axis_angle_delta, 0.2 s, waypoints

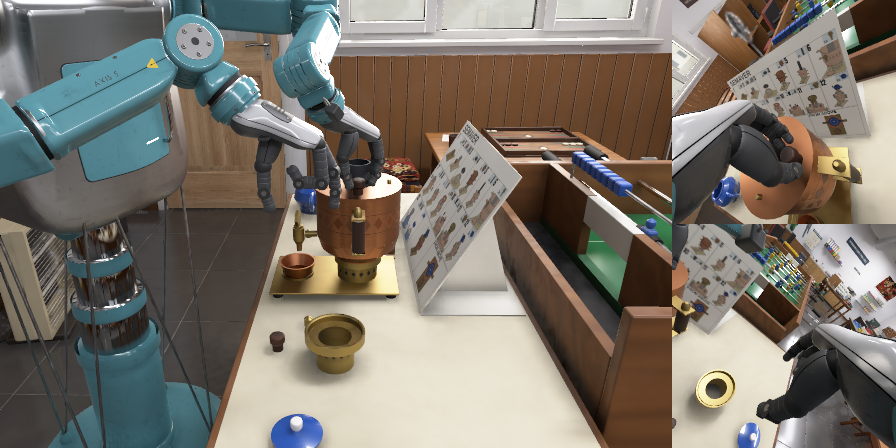R 535 -107 289, 7 3 -100, 94 33 8, 47, tips 15 4 124, 15 89 125, 6 44 74. L 511 150 235, 0 0 -100, -47 -88 0, 29, tips 15 -25 124, 24 -69 125, 7 -69 125. Base. Camera 842 -663 529, -39 83 -40, 91 42 -1

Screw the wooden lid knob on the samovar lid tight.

right gripper: 4.7; thumb: 0.0 0.0 0.0; index: 0.0 0.0 0.0; middle: 0.0 0.0 0.0
left position: 0.1 0.1 0.0; rotation: 0.00 0.00 -1.00 0.5; gripper: 2.1; thumb: 0.0 -0.4 0.0; index: 0.0 0.4 0.0; middle: 0.0 0.4 0.0
base: 0.0 0.0 0.0
